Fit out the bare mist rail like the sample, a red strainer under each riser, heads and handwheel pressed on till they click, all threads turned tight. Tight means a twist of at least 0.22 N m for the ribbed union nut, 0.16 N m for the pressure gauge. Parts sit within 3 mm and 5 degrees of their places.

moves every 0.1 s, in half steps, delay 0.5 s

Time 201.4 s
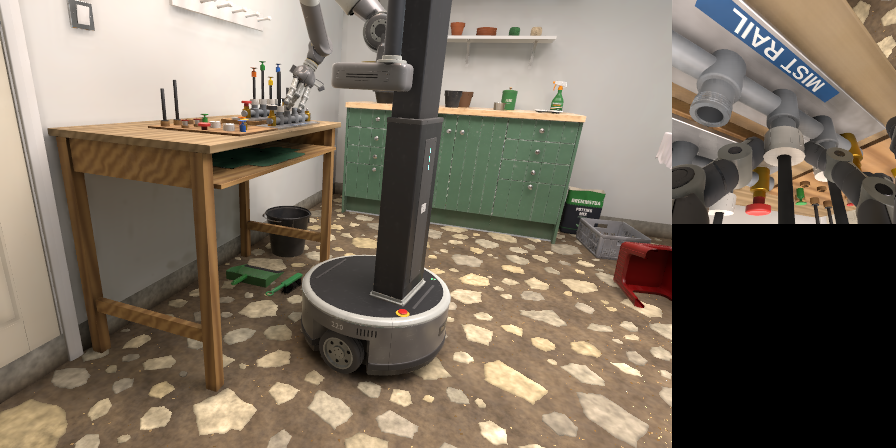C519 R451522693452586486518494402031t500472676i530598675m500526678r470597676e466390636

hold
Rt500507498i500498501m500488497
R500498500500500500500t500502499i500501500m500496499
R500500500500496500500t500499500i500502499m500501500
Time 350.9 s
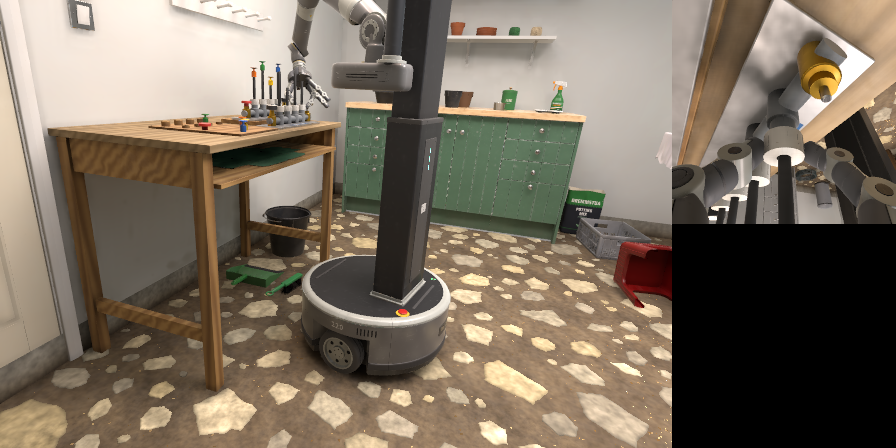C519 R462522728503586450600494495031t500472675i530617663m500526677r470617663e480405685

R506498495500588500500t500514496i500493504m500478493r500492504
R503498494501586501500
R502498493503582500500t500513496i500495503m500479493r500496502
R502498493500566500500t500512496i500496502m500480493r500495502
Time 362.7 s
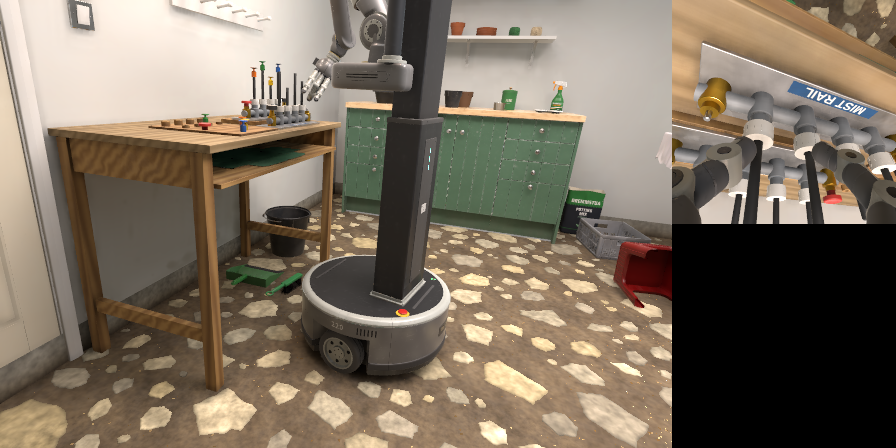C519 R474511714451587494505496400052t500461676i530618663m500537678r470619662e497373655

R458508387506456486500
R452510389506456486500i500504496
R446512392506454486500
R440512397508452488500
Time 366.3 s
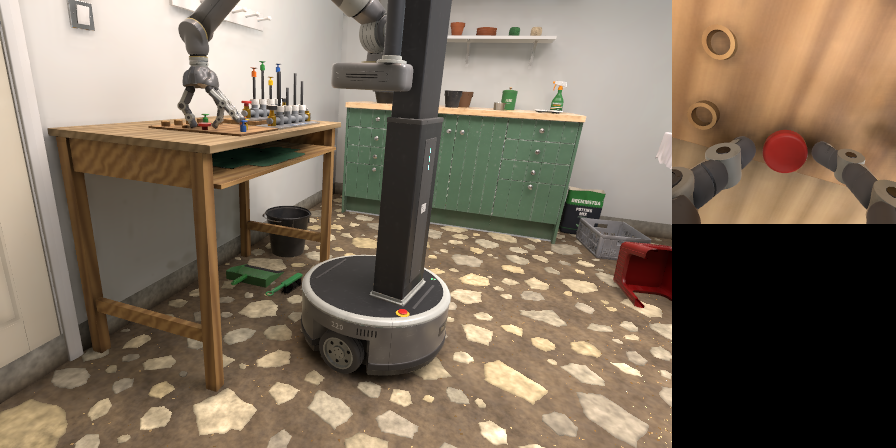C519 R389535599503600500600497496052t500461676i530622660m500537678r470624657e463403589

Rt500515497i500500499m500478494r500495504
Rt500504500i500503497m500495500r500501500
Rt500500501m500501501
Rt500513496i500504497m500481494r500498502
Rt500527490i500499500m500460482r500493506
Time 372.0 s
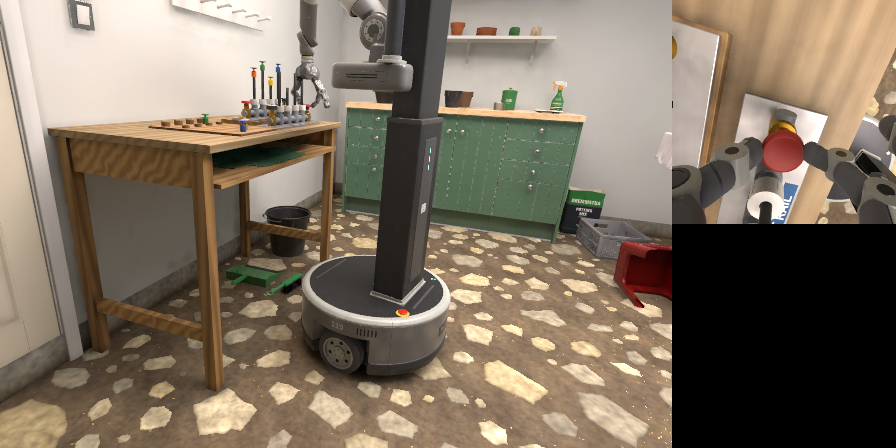C519 R468522742502600500599498487034t500469675i530594676m500527677r470595676e477391666

Rt500533486m500451475
Rm500450474
R503528497t500534486
R503520497
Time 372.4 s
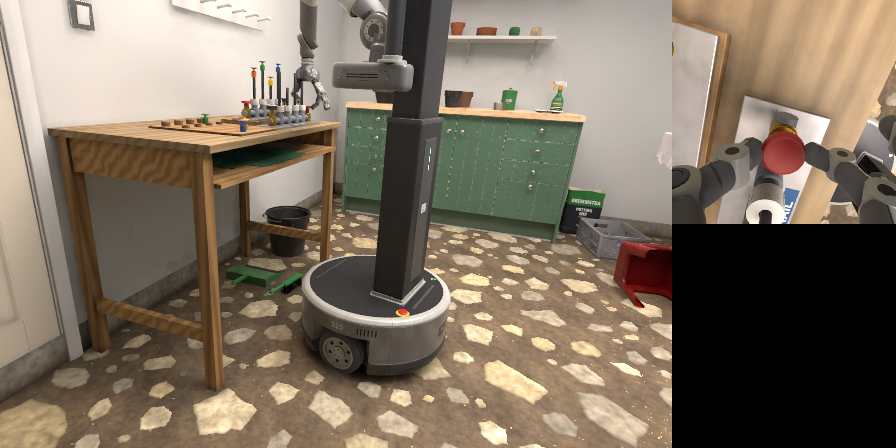C519 R468523742502600501599499487034t500470674i530594676m500527676r470595676e477392667

R503510497
R501502499
R501494499
R501494499
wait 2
Rt500518494m500473490
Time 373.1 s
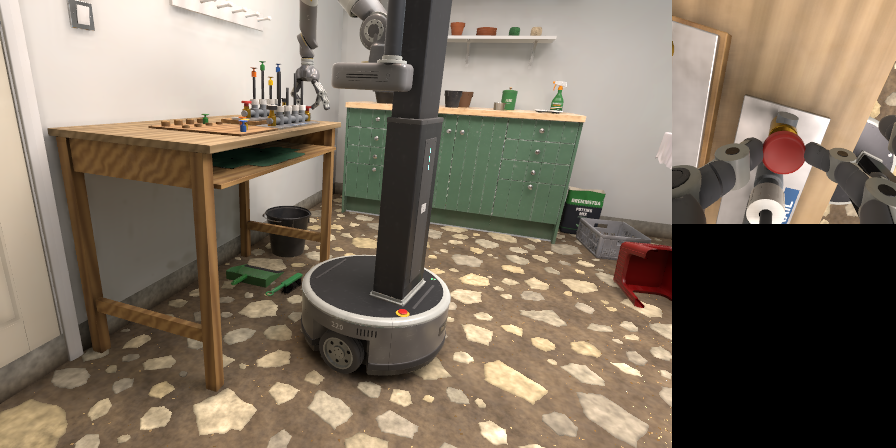C519 R468523742502600500599498487034t500470674i530594676m500527676r470595676e477391666

Rt500501500m500499500
R501496499500498500500t500499500m500501500
Rt500498500m500502500
Rt500497500m500503500
R501496499t500496500i500509496m500505500r500509496
R500486497t500494500i500519490m500506500r500519490
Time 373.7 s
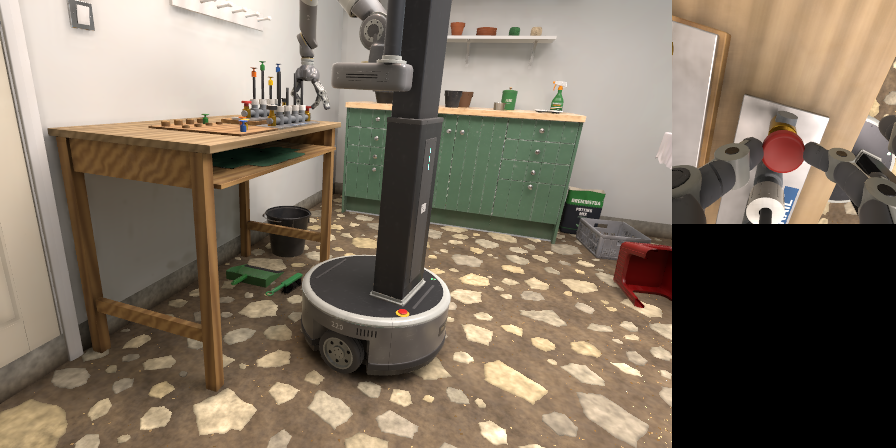C519 R468523742502600500599498487035t500469675i530594676m500527677r470595676e477391666

R499470493t500496501i500518490m500505501r500520488
R495452474i500516490r500518487
R491442449i500512491r500511491
R480450420i500510492r500509493
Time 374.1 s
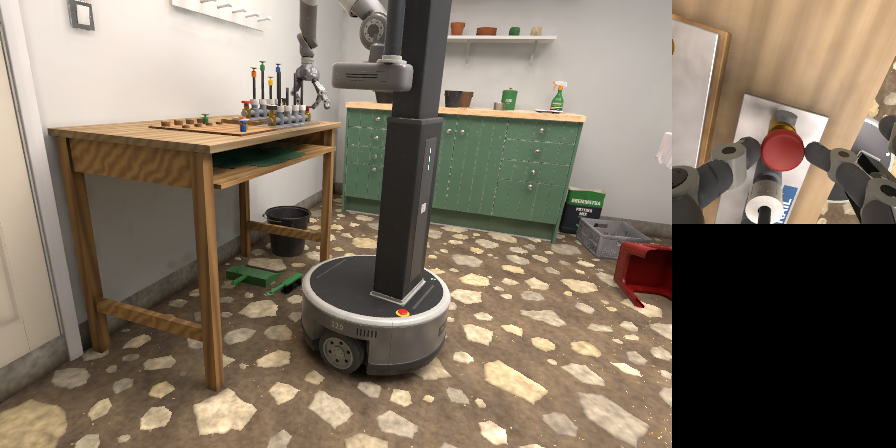C519 R468522742502600500599498488041t500466675i530594676m500530677r470595676e478391666

R470466400i500507494
R465482391r500503498
R460490390
R457496392500500497500i500501499
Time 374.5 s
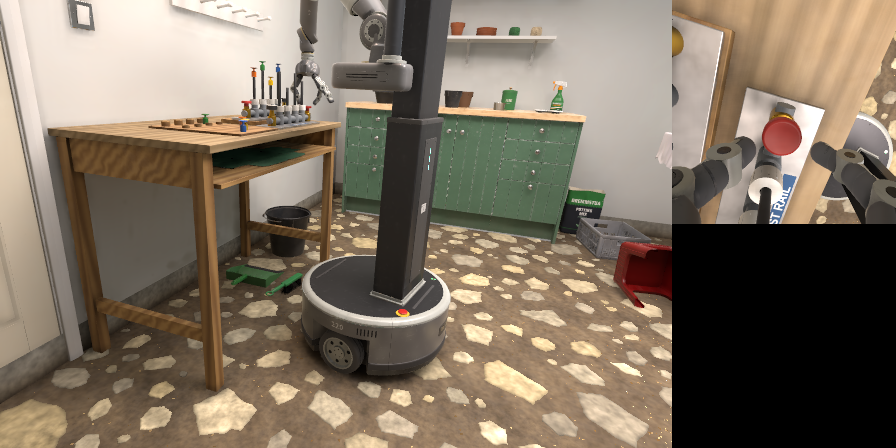C519 R467514738502600500599498488052t500461676i530615664m500536678r470618663e481384658

R455500395r500501499
R452502395497500497500
R452502395i500501500r500502498
R450504396
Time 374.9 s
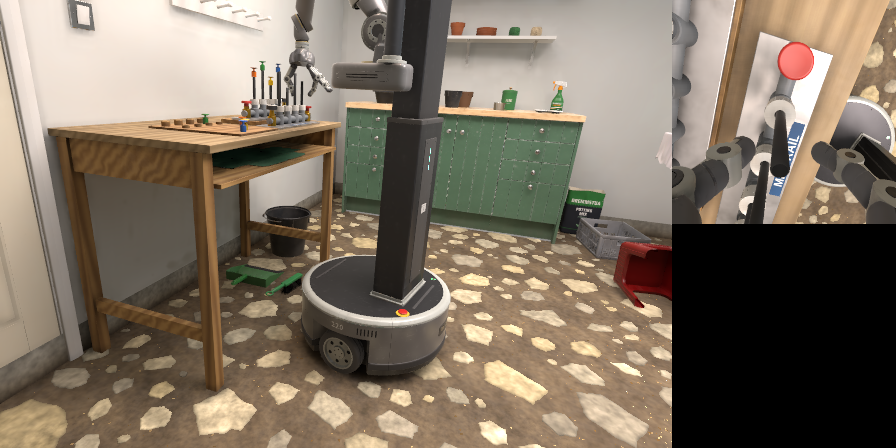C519 R460507716502600500599498488052t500461676i530623658m500536678r470624657e486375641

R446506397
R444508399499500499500
R443510400
R440512400
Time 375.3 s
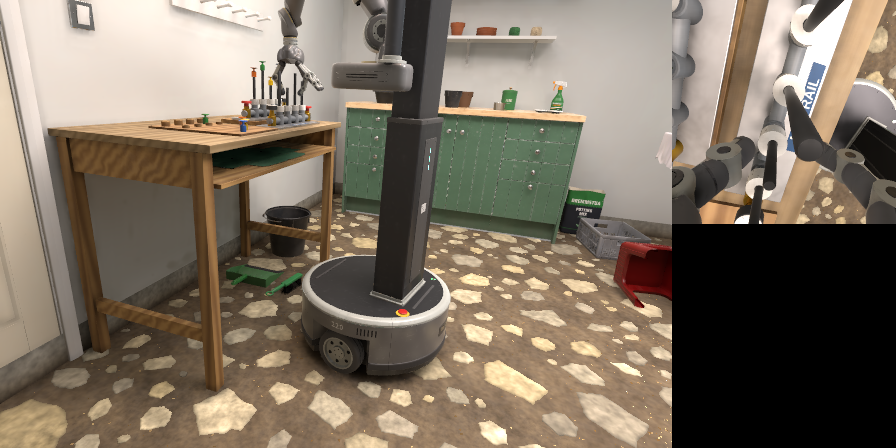C519 R450507692504600500599496488052t500461676i530624657m500536678r470623658e488372628

R440514403
R437516406
R436522410
R438534418e463534466
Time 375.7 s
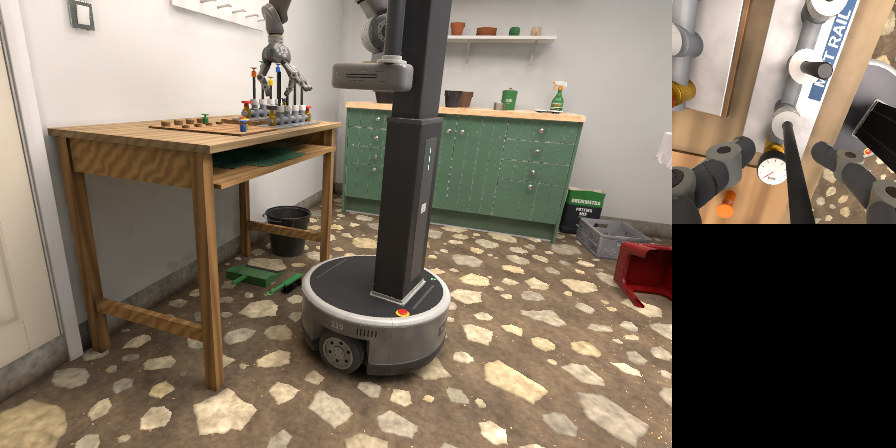C519 R438509669505600500599495488052t500461676i530625657m500536678r470623659e487373617

R442546431e457540471
R461548457499502501500e461536482
R481540482e472526493
R496522498499500501500e486512502
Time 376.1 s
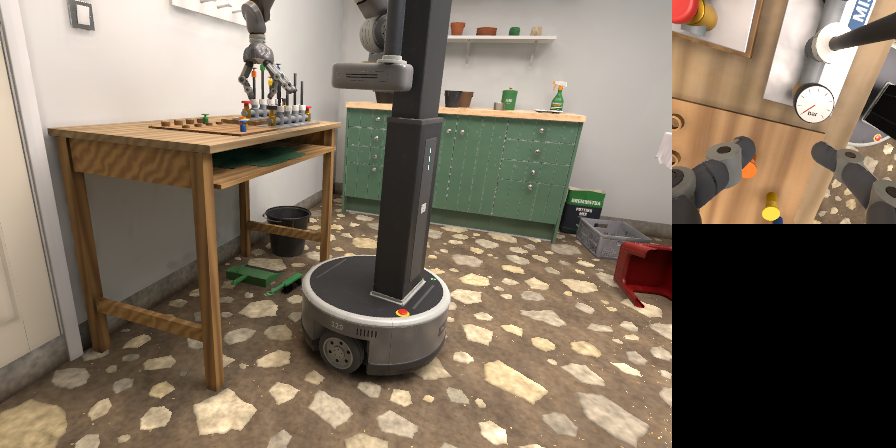C519 R424512648505600500599495488052t500461676i530625657m500536678r470623659e482378606

R500506503
hold
hold
R501524501t500502500m500499500r500502498
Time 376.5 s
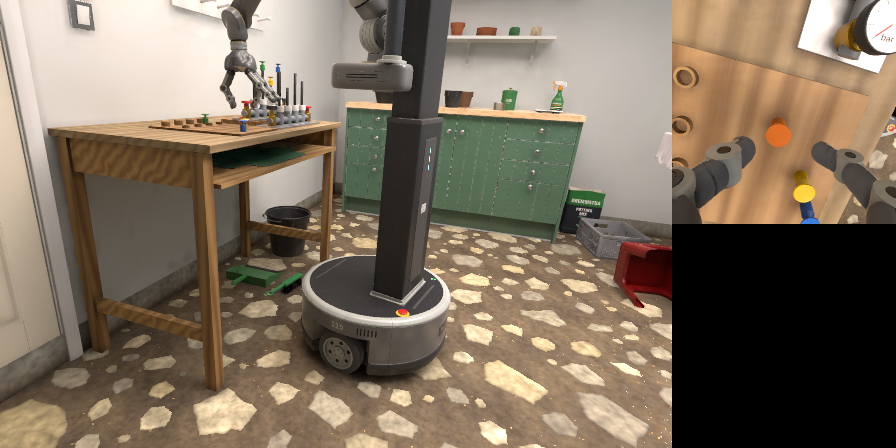C519 R414522635506600500599494487052t500461676i530625657m500536678r470623659e474386601

R501550501t500510498i500498502m500485497r500500499
R500554503t500504500i500499500m500497500r500502498
R499542501t500510498i500499501m500487497r500502498
R500522500t500500501i500501499m500504501r500503497
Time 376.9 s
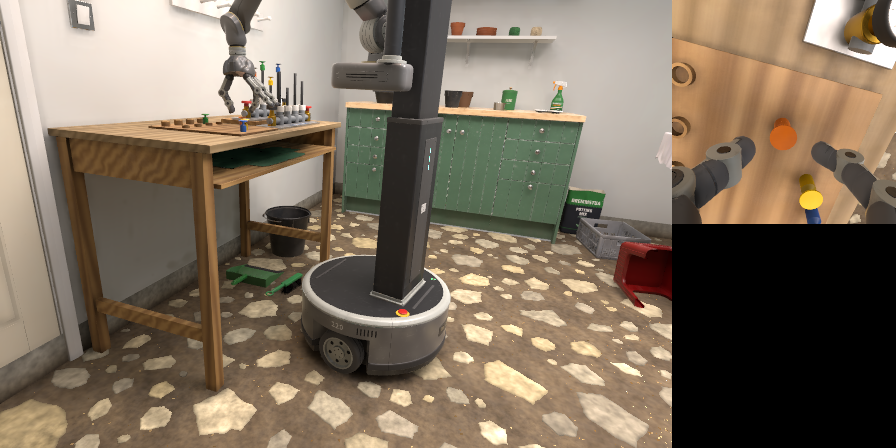C519 R413523635505600499599495487052t500461676i530625657m500536678r470623659e473386602

Ri500504496m500503501r500505496
Rt500497501i500503497
hold
Rt500505500m500497501
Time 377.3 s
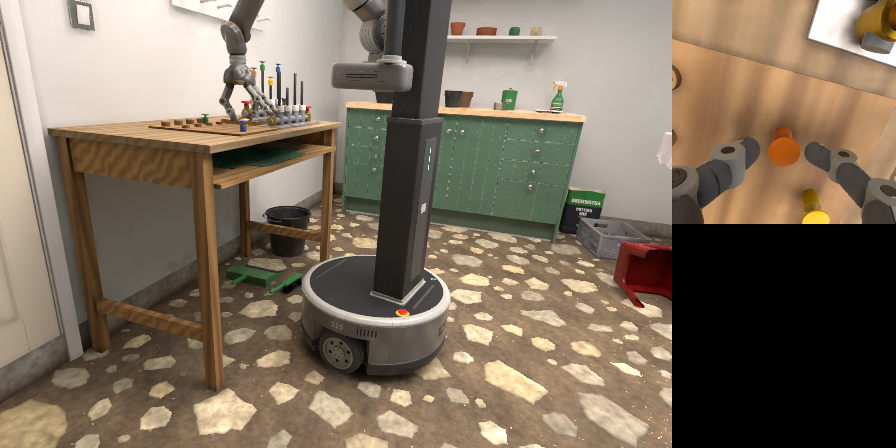C519 R413533635505600499599495487039t500467675i530623659m500529677r470620661e467392602

Rt500513500m500489500
Rm500488500
Rt500505500m500495500
Rt500510497i500501499m500486495r500500499
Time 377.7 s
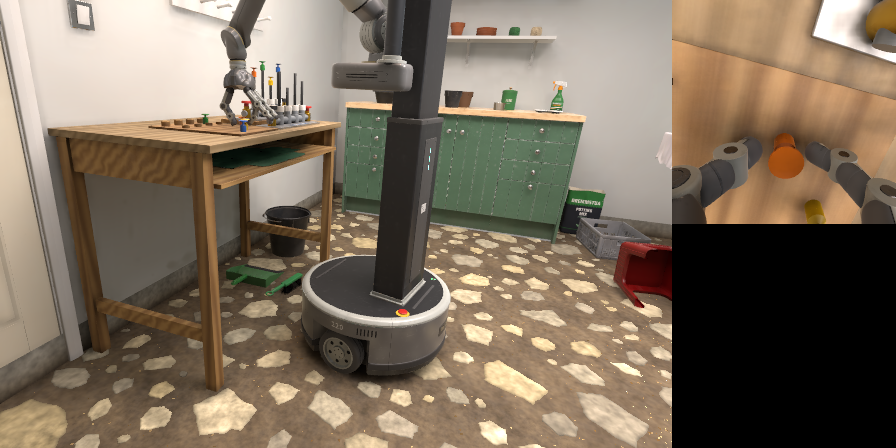C519 R413535635505600499599495487040t500467676i530622659m500531678r470622659e467392602

Rt500504500i500503497m500497500r500502498
Rt500510496i500502498m500487495r500501499
Rt500522491i500499501m500468485r500499500
R501496501t500532483i500495504m500453471r500495504
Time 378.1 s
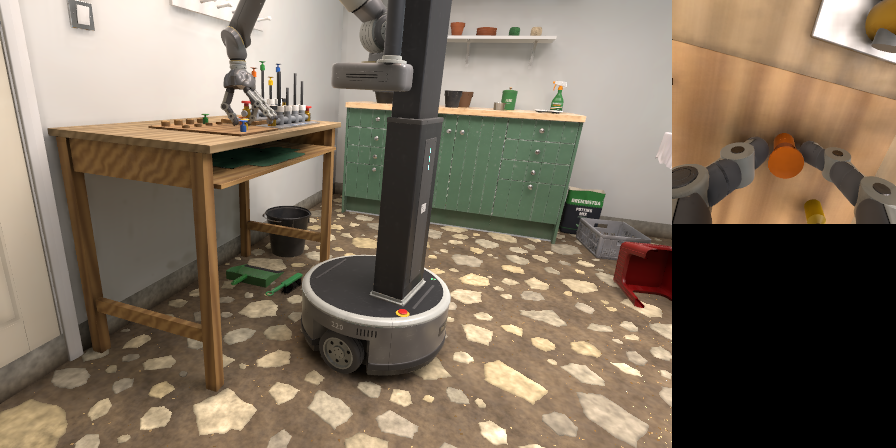C519 R413535635505600499599495487021t500477676i530622659m500521678r470623659e467392602

R501476501t500529485i500492506m500456474r500493505
R501452501t500528486i500492506m500457476r500494504
R503420503t500527487i500492506m500459477r500497502
R504396504t500526488i500492505m500460478r500499500
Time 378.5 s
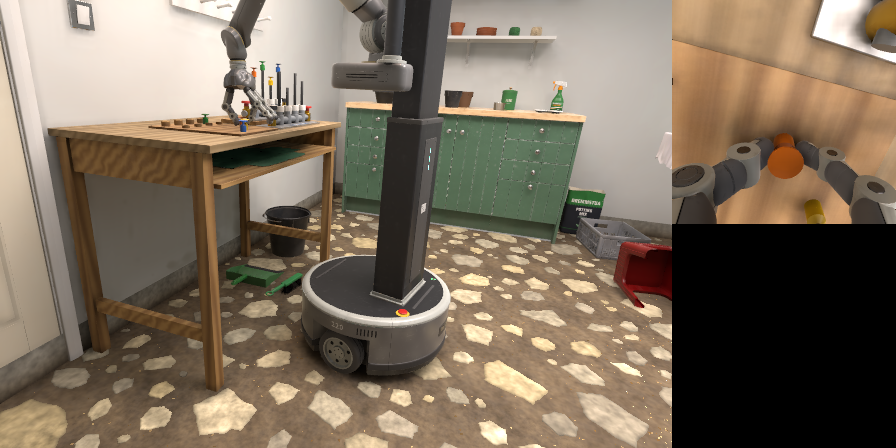C519 R413535635505600499599495487016t500480676i530621660m500519678r470621661e467392602

R507382513t500525488
R512382522i500497502m500461479
R518388538i500495503
R528396553
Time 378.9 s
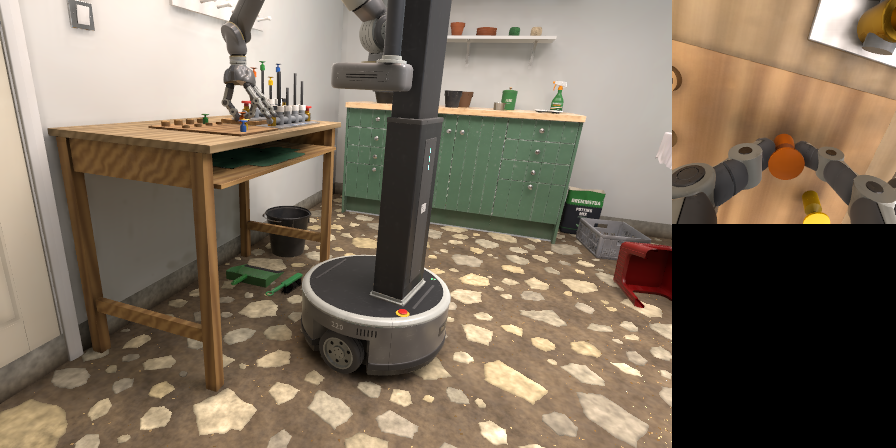C519 R413527635505600499599495487014t500481675i530613667m500518677r470607671e473386602

R535412571i500498501
R543428585i500499500
R550446595i500499500r500506496
R554462603i500497501
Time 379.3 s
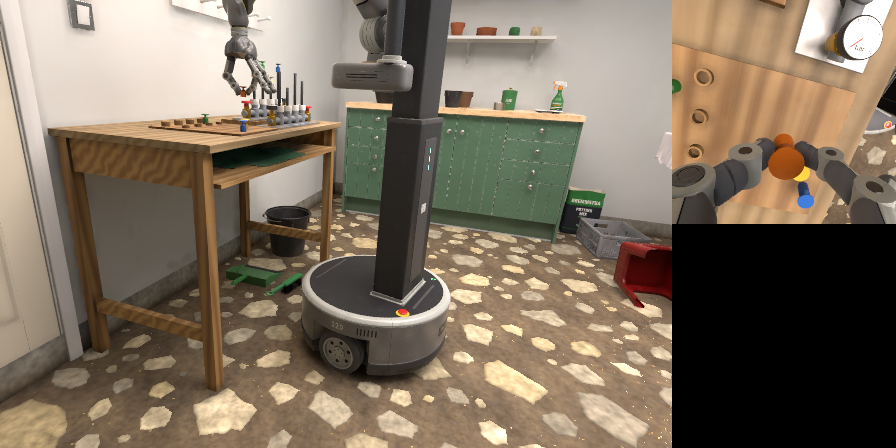C519 R415501639504600499599496487014t500481675i530606671m500518677r470602674e488375606

R555474604i500496502
R555482607i500496502r500505497
R555488607i500496502
R557494608
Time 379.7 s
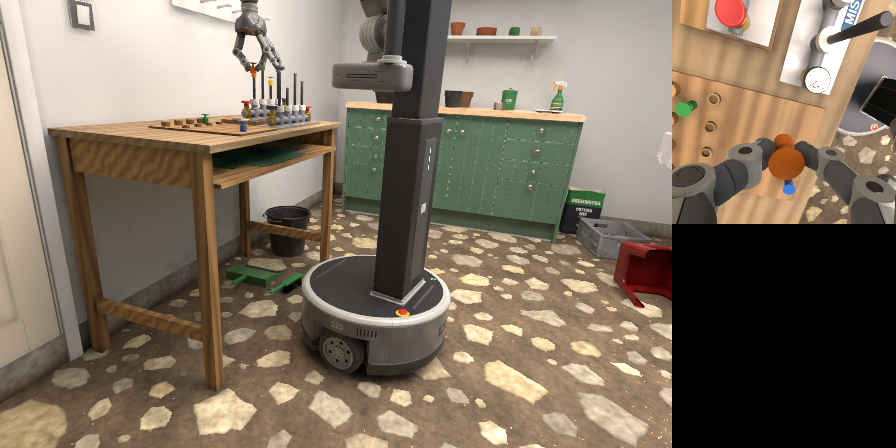C519 R424483655504600499599496487014t500481675i530602673m500518677r470602674e499368615

R557498608
R555502607
R554504605
R557508605
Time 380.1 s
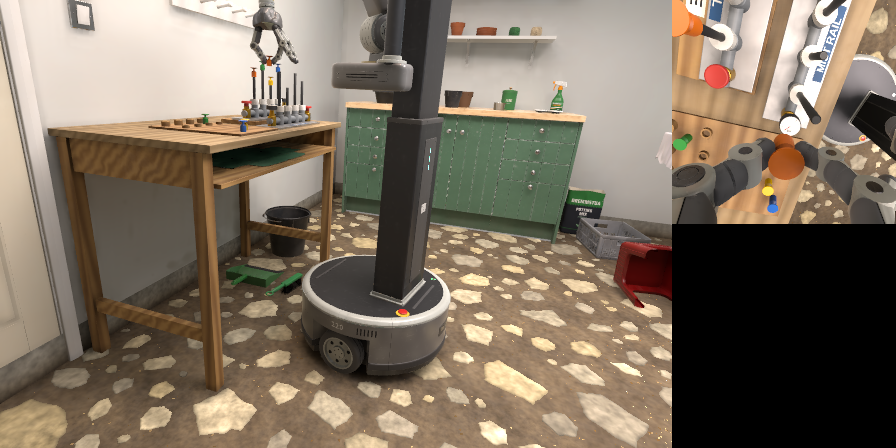C519 R436478678504600499599495487014t500481675i530598675m500518677r470604673e501366623

R554516603
R550524595
R534530566
R520530536
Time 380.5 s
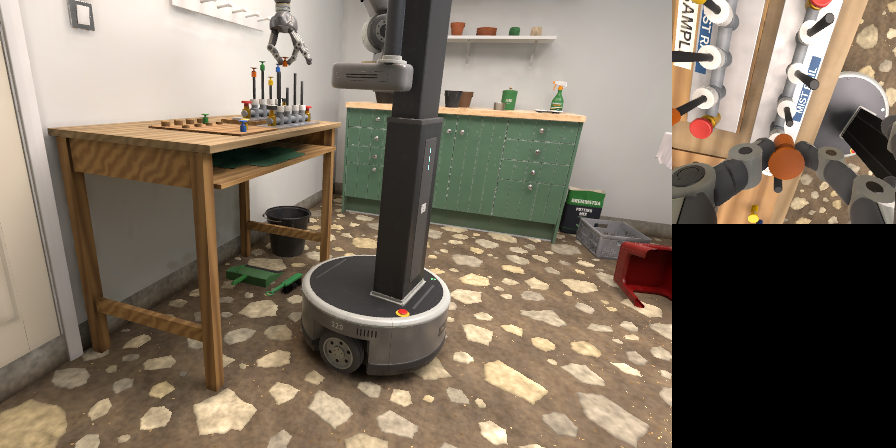C519 R449478702505600499599495487014t500481675i530596676m500518677r470608671e497368631

R508518512
hold
R499500499
hold
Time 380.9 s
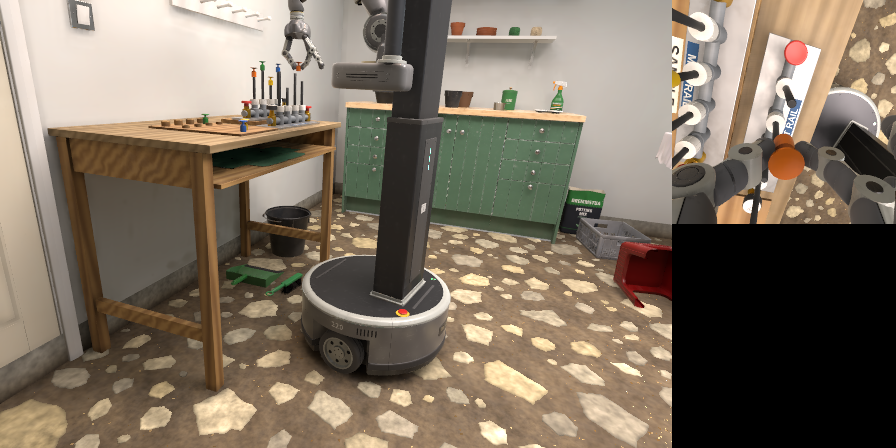C519 R461482724505600498599495487014t500481675i530596676m500518677r470608671e490373642

R500502500
R500512500501500499500
R497522500502500496500
R497522500
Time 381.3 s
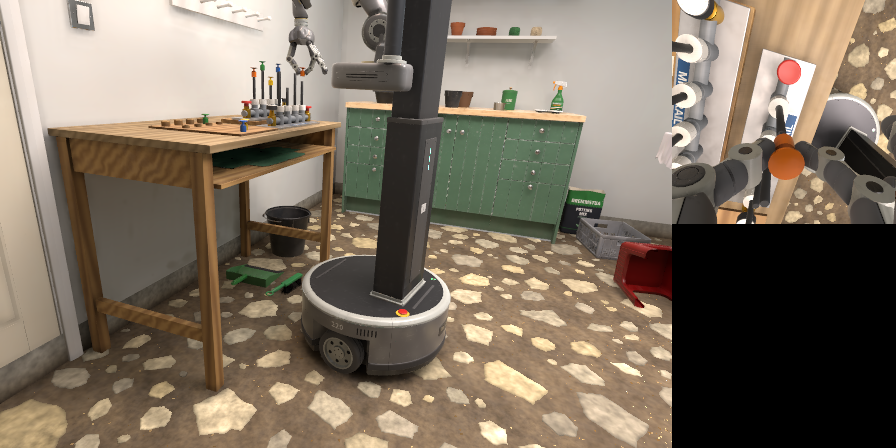C519 R462485727505600499599495487014t500481675i530596676m500518677r470608671e489374643

R499518501
R501516501t500524489i500498500
R500516500
R500520500
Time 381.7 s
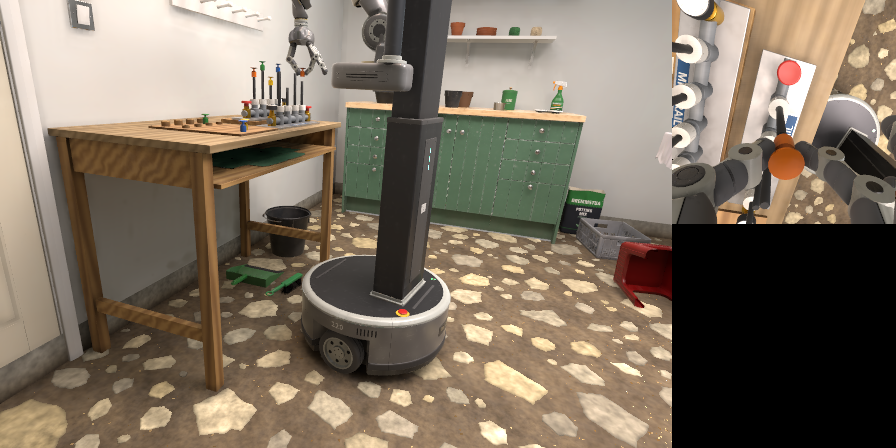C519 R462487727506600499599494487014t500481675i530596676m500518677r470608671e487375643

R500528500
R500532500
R501534499t500525488
R501528499t500525488m500459477
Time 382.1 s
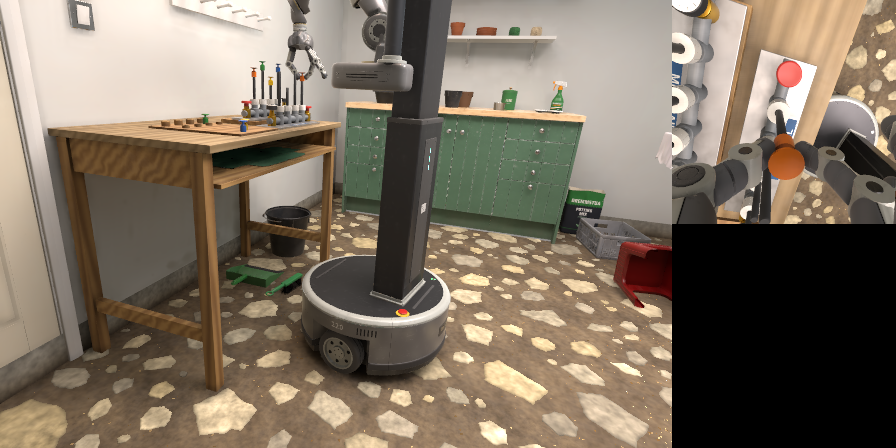C519 R462491727507600500599493487014t500481675i530595676m500518677r470608671e485376644

Rt500527487m500455474
Rt500528486m500454473
hold
Rt500529485m500454472
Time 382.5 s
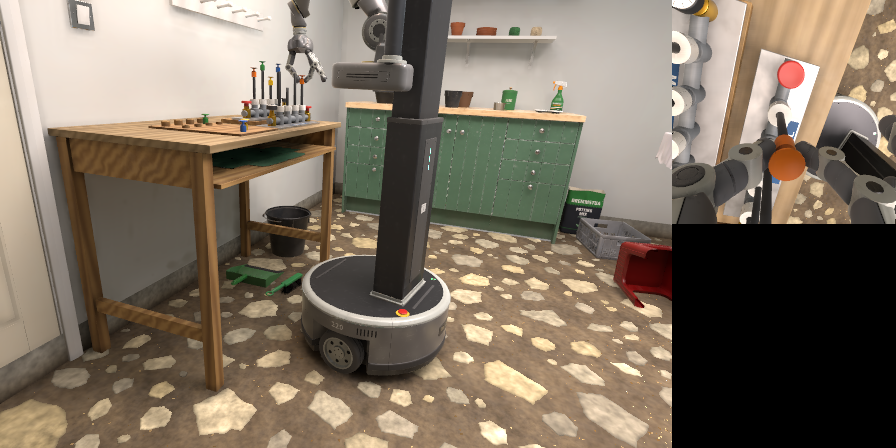C519 R462494727506600500599494487013t500483674i530594676m500519677r470608671e484377645

R501502499
R501496499
R503496500
hold
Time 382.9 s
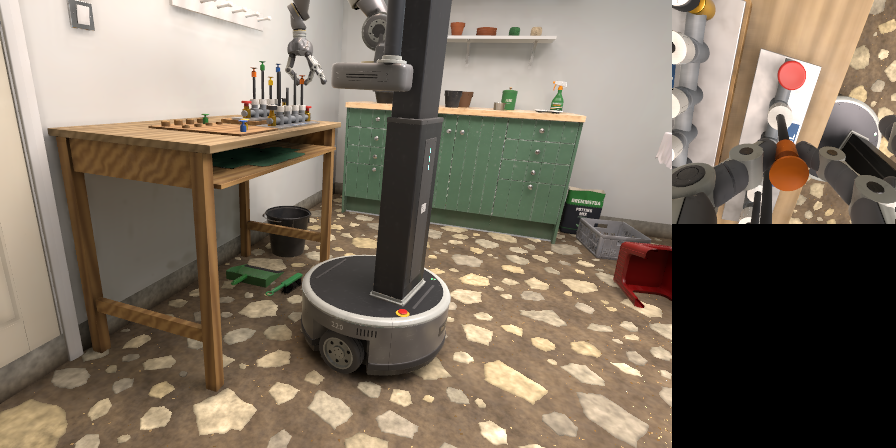C519 R462496727507600500599493487013t500483674i530594676m500519677r470608671e483378645

hold
Rt500516493m500475489
R500496500500498500500t500501500m500499500
Rt500499500m500501500
